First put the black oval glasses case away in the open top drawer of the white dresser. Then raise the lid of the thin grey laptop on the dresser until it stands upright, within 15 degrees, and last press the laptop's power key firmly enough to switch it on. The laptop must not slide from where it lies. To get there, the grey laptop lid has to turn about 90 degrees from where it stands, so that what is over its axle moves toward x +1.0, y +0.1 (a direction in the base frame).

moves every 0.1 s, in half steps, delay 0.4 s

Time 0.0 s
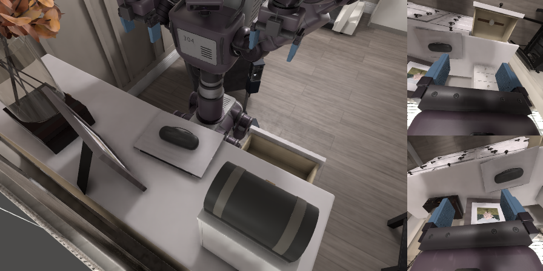C555 R453607423500600500585500447094e399577488 L547598387499600500585501447094e609578442

hold
L500508502498504500500e512514492
L502522504492508502500e528530484
L506540504486514504500
L510554506480520506500
L510558508480524506500
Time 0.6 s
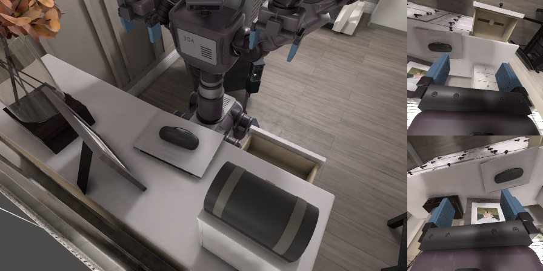C555 R453607423500600500585500447094e399577488 L547598387499600500585501447094e609578442

L506556508480522506500e552570476
L502552506482520506500e540550498
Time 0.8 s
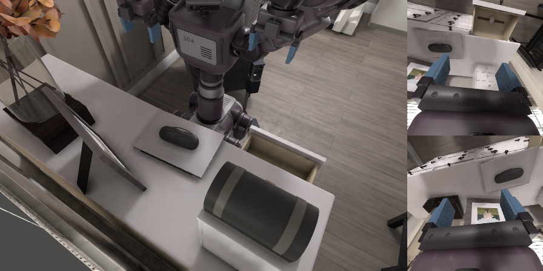C555 R453607423500600500585500447094e399577488 L547601388499600497583499444094e611581440

L494556506480522506500e534534516
L486564504476526506500e528522526
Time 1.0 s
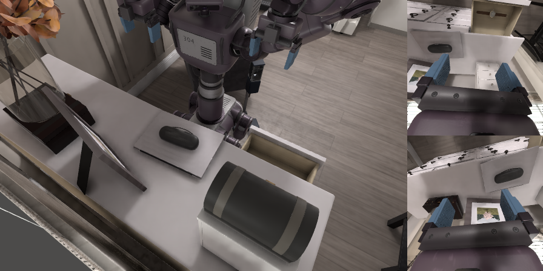C555 R453607424500600500585500447094e399577488 L548607388496599489579497438094e617587438

L474568500478530504500
L462566496482532502500
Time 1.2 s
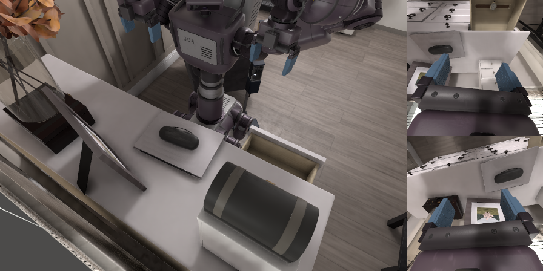C555 R453607423500600500585500447094e399577488 L549612389493598483574494433094e623595435

L452560492492534498500
L448554490498534492500
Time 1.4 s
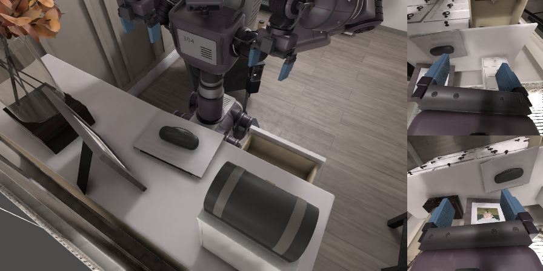C555 R453607424500600500585500447094e399577488 L548618390489597477568490427094e626599437

L450546490502532490500
L454538490502528490500e464598366
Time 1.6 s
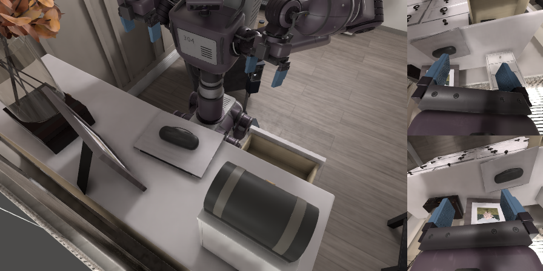C555 R453607424500600500585500447094e399577488 L546623390486595472562486423094e629600439

L456534490502526492500e452588384
L444534490502528490500e438576392
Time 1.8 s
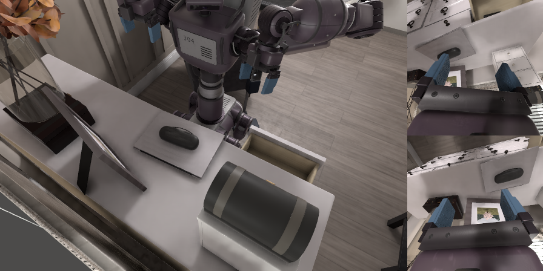C555 R453607424500600500585500447094e399577488 L540631389482594470550483415094e628603434

L430542486504532488500
L418548482504536488500
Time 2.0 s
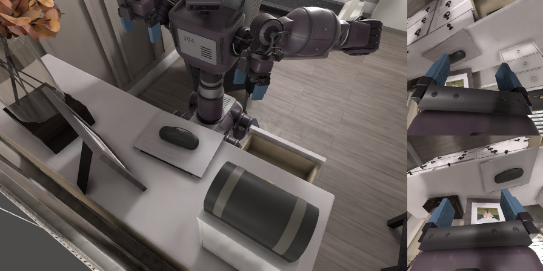C555 R453607423500600500585500447094e399577488 L535636388483595473539481410094e626610422

L416550478504536488500e406552418
L416548482502538488500e410534436
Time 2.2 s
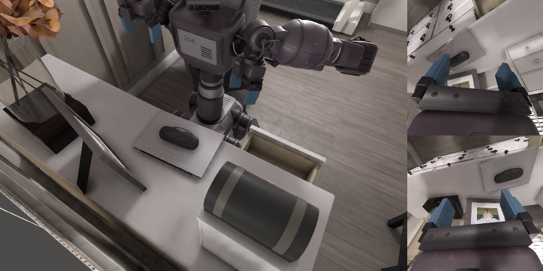C555 R453607423500600500585500447094e399577488 L530639387483595475530481407094e621619410

L416546484502538486500e418512450
L416550482504538486500e416514456
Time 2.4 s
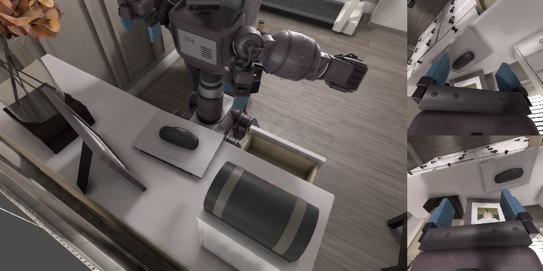C555 R453607424500600500585500447094e399577488 L522643386485596478518481403094e613627399

L416550478504536488500e414522460
L420548480502534488500e418520466
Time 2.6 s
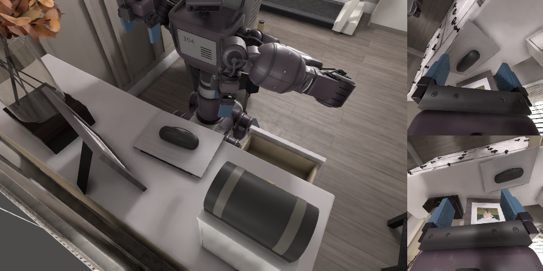C555 R453607423500600500585500447094e399577488 L514648383486597481505482402094e604633390

L428540482502532490500e428504476
L444530486502526492500e444502484
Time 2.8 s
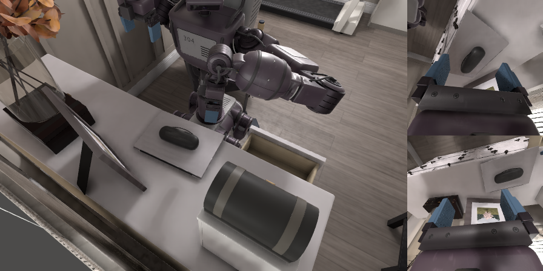C555 R453607424500600500585500447094e399577488 L507652383488598483494482402094e595635384

L460524490502518496500e460508490
L478516492500510498500
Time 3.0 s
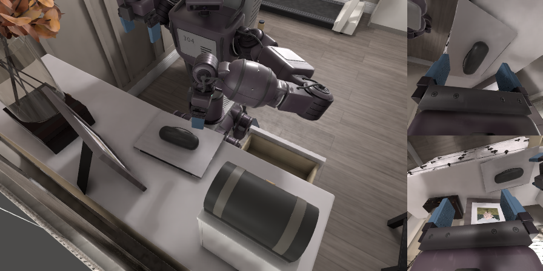C555 R453607423500600500585500447094e399577488 L496658380492599487477485404094e586637380

L492506496500504500500
hold
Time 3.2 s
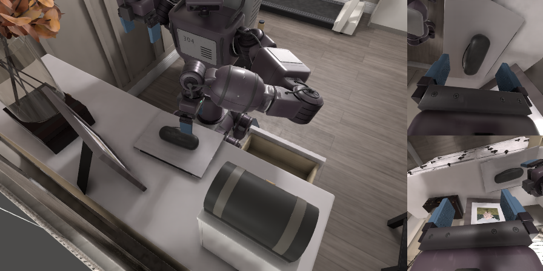C555 R453607423500600500585500447094e399577488 L491662379494599488468486406094e578638377

L500498500500500500500
hold
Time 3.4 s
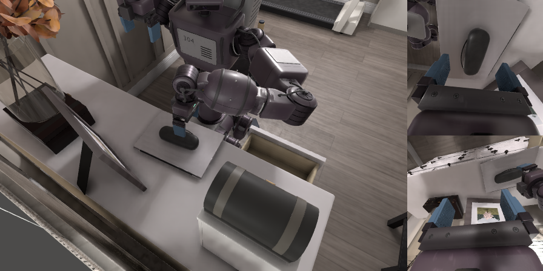C555 R453607423500600500585500447094e399577488 L486665378495599489460488409094e573639376

L498504500500500500495
L492516504
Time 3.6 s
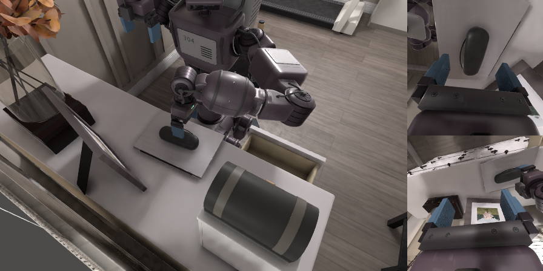C555 R453607423500600500585500447094e399577488 L485665377495599489459488409094e572639376

L482530506
L472544508500502500500
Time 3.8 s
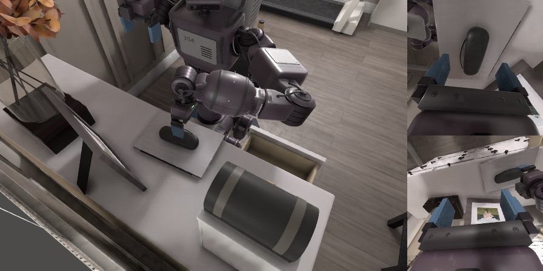C555 R453607424500600500585500447094e399577488 L485665377495599489459488409094e572639376

L468552510
L474550508500502500500
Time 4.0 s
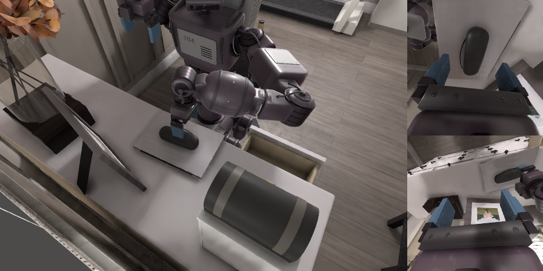C555 R453607423500600500585500447094e399577488 L485665377495599489459488409094e572639376

L484546504
L492544500
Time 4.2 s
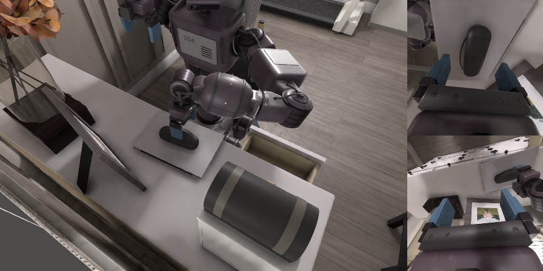C555 R453607424500600500585500447094e399577488 L483669378495599489459488409089e570641375

L494542498
L496538496
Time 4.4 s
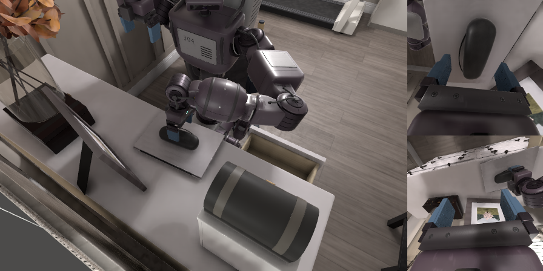C555 R453607423500600500585500447094e399577488 L479674379495599489459488410089e567644375

L498532496
L500518498
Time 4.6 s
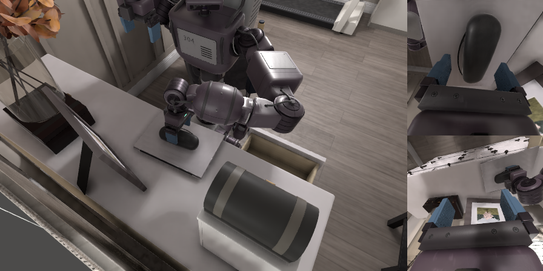C555 R453607424500600500585500447094e399577488 L478679379495599489458488410089e566646374

hold
hold
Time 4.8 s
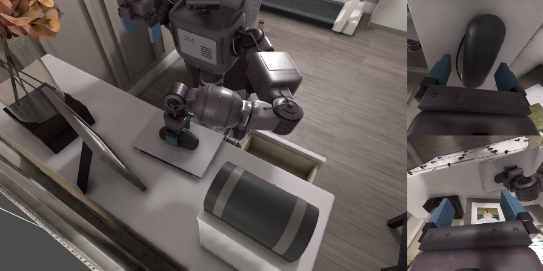C555 R453607423500600500585500447094e399577488 L478683379495599489458488410089e566648374

L500500500500500500494
hold
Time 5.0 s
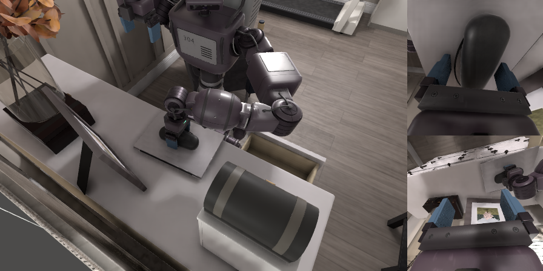C555 R453607423500600500585500447094e399577488 L477686379495599489458488410089e566650374

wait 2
L500500500500500500494
hold
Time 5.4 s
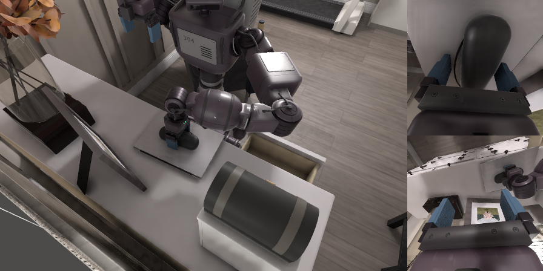C555 R453607424500600500585500447094e399577488 L477686379495599489458488410089e566651374

L500500500500500500494
hold
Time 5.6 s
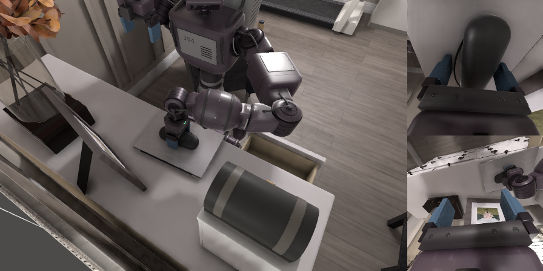C555 R453607423500600500585500447094e399577488 L478686379495599489458488410083e566651374

L500500500500500500494
hold
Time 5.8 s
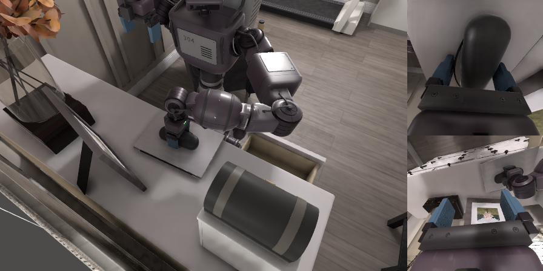C555 R453607423500600500585500447094e399577488 L478686379495599489458488410079e566651374

L500500500500500500494
hold
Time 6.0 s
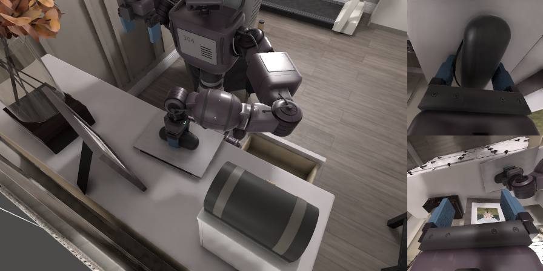C555 R453607423500600500585500447094e399577488 L478686379495599489458488410073e566651374

L500500500500500500494
hold
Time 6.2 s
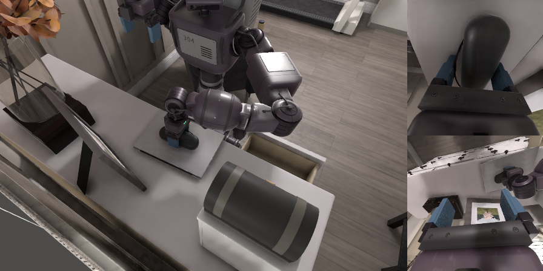C555 R453607423500600500585500447094e399577488 L478686379495599489458488410071e566651374

hold
R504506498498506500460 L508482500
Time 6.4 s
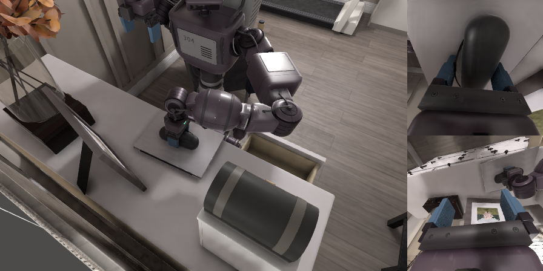C555 R453607423500600500585500447094e399577488 L477686379495599489458488410069e566651374

R508514496494512498460 L520464498
R514522496492520498460 L540446494
R516526494488526496500 L558442492
R520532492486530496500 L580452490500504500500
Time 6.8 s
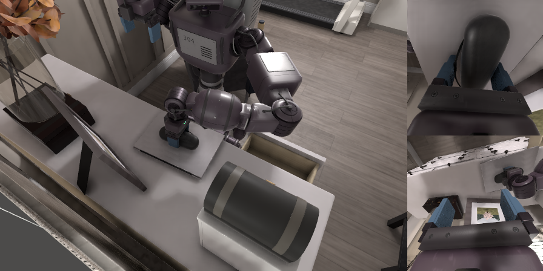C555 R453607423500600500585500447094e399577488 L478686379495599489458488410069e566651374

R520536492484532496460 L596472488500506500500
R522538492484534496460 L606488486500506500500
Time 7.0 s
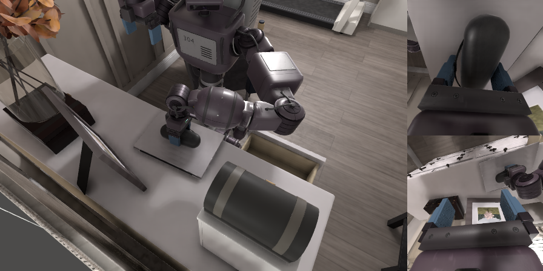C555 R454609423500600497582498443094e399577488 L480682378495599489458488410069e567649375

R522536490484534494464e506490508 L608494486500506500500e610466550
R520536490484534494500 L608498486500506498500e606462558
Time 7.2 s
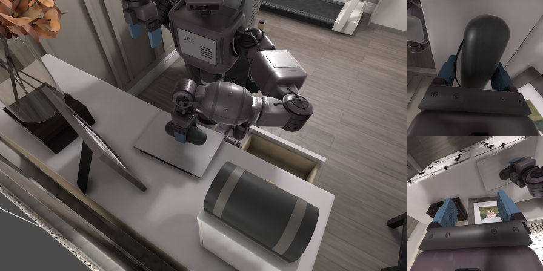C555 R456612422501600493576495435074e399577489 L486676377495599489458487410069e573646376

R520536492484534496500 L608498488500504498500e604454568
R520536492486534496500 L608498486502504498500
